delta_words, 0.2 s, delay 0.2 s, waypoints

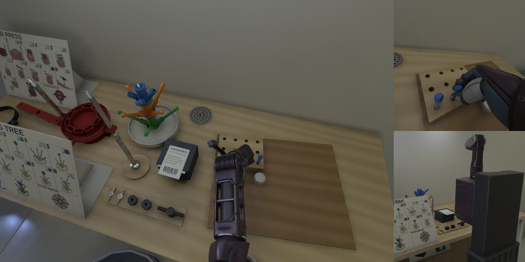R 100 675 354, -19 93 32, 86 0 52, 4, tips 13 30 105, 20 45 105, 5 48 106, -8 33 50, -18 34 45. Base. Camera 747, -4 83 56, 100 5 0

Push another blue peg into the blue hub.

R right 8 up 80 away 1 tipnear 3 ccw 4 tipright 6 close 4t500511497i499496499m499493497r500501498l500500498 B500500500
